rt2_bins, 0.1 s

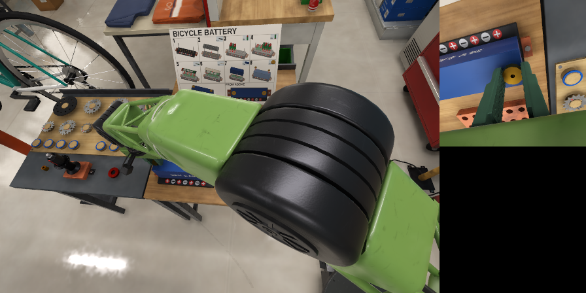R 1011 238 90, 0 0 -100, 76 65 0, 24. Camera 595 225 727, 41 -25 -88, -69 -71 -12

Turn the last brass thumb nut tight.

0 128 128 128 129 127 97 220
